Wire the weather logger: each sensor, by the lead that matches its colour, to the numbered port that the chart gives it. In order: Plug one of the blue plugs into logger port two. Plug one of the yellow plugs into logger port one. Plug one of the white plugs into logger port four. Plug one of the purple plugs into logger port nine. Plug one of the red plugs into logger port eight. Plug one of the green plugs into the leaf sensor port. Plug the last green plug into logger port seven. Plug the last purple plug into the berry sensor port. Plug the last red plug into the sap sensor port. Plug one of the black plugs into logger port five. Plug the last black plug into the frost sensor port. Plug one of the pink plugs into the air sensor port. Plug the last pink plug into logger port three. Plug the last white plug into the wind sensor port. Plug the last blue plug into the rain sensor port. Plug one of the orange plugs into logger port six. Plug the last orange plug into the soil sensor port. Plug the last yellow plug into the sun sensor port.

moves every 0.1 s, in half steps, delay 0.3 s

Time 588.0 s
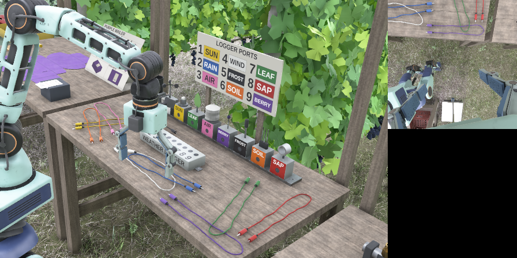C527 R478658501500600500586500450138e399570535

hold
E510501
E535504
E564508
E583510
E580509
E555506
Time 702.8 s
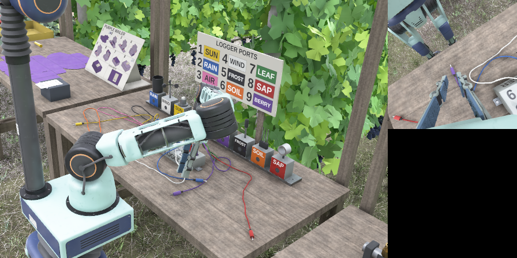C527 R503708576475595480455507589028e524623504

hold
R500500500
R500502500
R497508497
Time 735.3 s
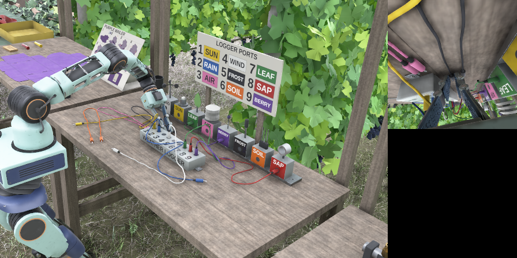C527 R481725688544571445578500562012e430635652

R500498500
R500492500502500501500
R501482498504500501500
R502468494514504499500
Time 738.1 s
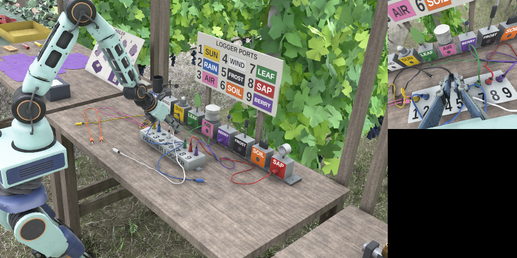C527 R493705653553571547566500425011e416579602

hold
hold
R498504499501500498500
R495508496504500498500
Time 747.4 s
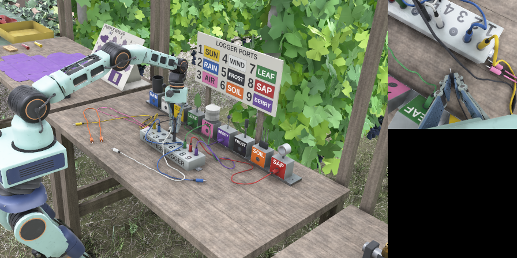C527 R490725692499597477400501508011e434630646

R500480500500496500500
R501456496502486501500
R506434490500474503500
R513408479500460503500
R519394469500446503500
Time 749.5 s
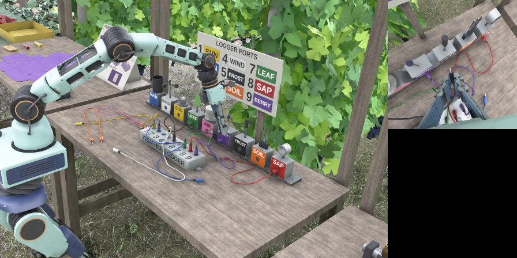C527 R541700640533594491541477412011e445606604

R514540505
R508520507498496499500
R503508505
R500502503
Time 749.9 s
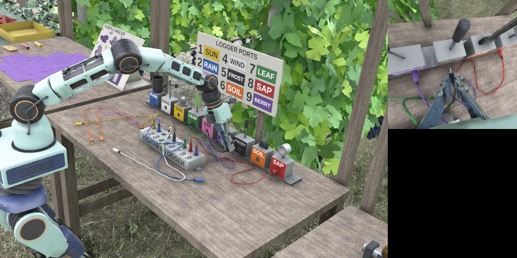C527 R547716638538592494562469428011e451616602

hold
hold
hold
hold
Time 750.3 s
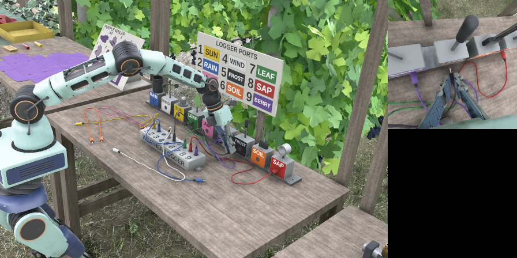C527 R548718639539592494562469428011e452618603

hold
R504500498
R510500498501498498500
R514500502
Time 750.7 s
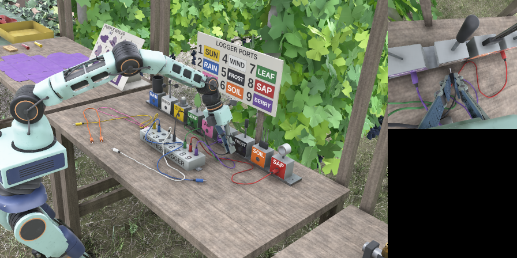C527 R548718639539592494562469428011e452618603

R517498504500498500500
R516500509500498500500
R515500510501498498500
R515498516503498497500
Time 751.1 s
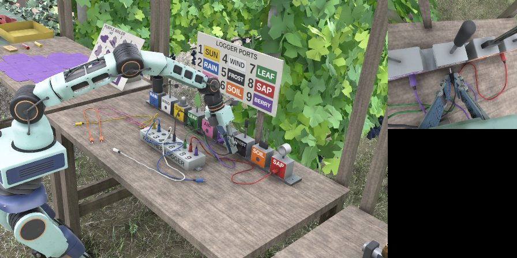C527 R550718639539592495563469429011e452619603

R519494521504498495500
R520494526504498495500
R523492528505496494500
R526492531507496492500
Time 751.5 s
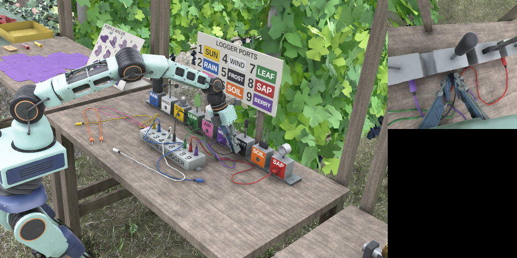C527 R553718641539592495564469429011e454623604

R523492528
R520494526505496491500
R519494524505496491500
R514496517504496495500
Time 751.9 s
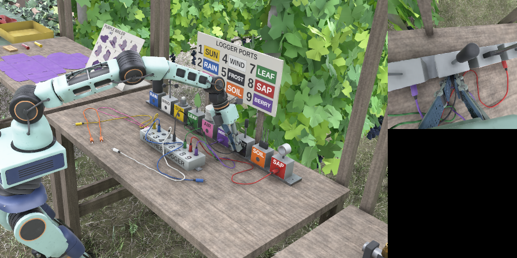C527 R555717643539592496564470429011e455627606

R509498511503498497500
R508498509
hold
hold
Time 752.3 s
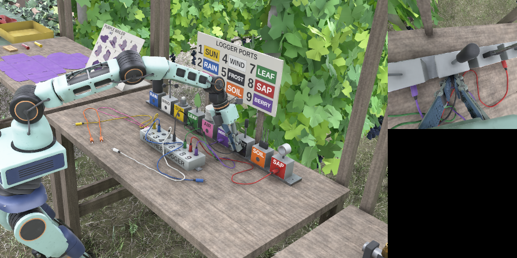C527 R555717643539592495563469429011e454627606

R502500504501498498500
R497500497501500498500e502492486
R495500496500500500500e501494490
R495500496500500503511
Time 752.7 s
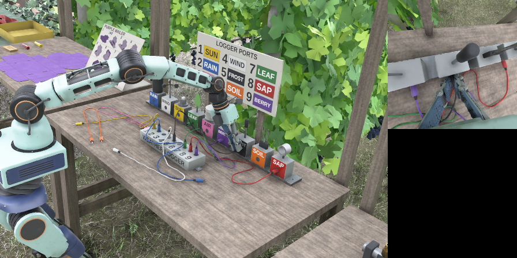C527 R555717643540592495563469429011e454626606

hold
R497500497
hold
R500498500500500500493
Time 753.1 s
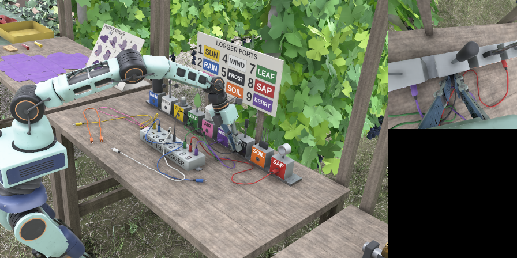C527 R554718642539592496563470429016e454625604

R497492500
R496484502
R489468504500502500500
R481454507502504501500
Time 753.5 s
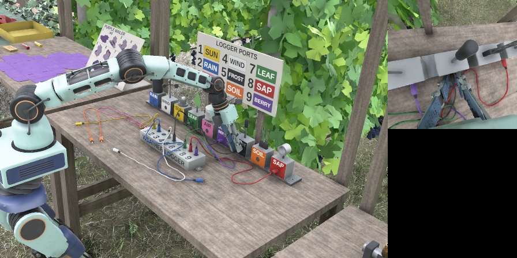C527 R554717642539592496563470429019e454625604

R471436512503510505500
R463428518506516511500
R451428529509524514500
R439436540511530515500
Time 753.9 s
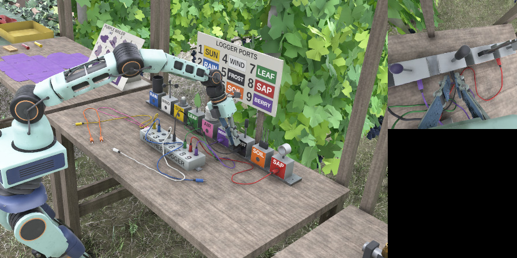C527 R551709643539592495562471427015e452619604

R424454551511534515500
R416472557508538515500
R408488563508540515500e478478526
R404498565507538514500
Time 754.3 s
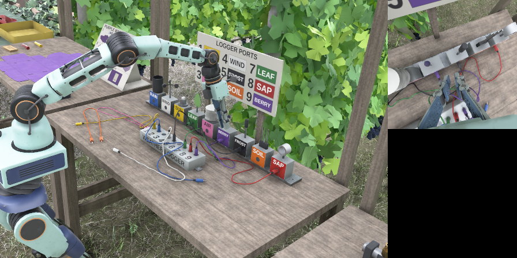C527 R539694650529596496548482414015e447611606

R405500563508538512500
R401500568506540511500
R401500568506542511500
R403500566505540510500
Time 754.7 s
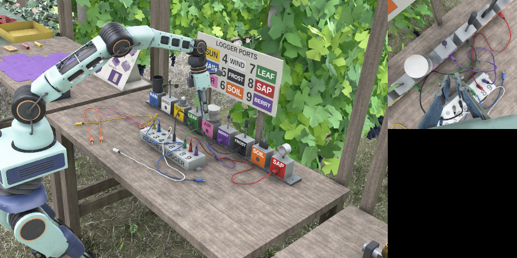C527 R519692664518598495523491403015e442605611

R404500565505540510500
R403500566505542510500e473486525
R403502566506542508500e473488525
R407500565505540507500e468488528
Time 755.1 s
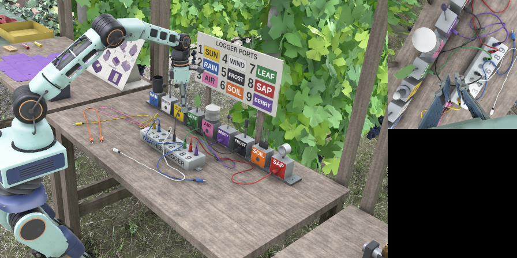C527 R497692678509599495493496400015e434600618

R401498568506540508500e467488529
R403502566506542508500e468488525
R409512562508542507500e471492525
R416524557508540507500e476496524
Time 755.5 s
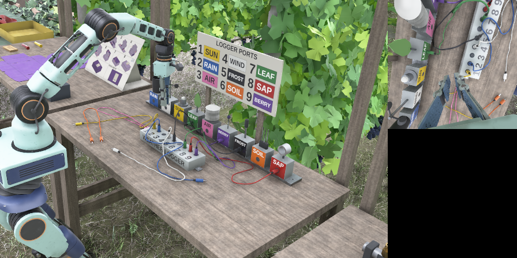C527 R475692693503600497462498407015e427596625

R423540552508540507500e481502525
R435554544508538507500
R449560535508534507500
R464558527506528505500
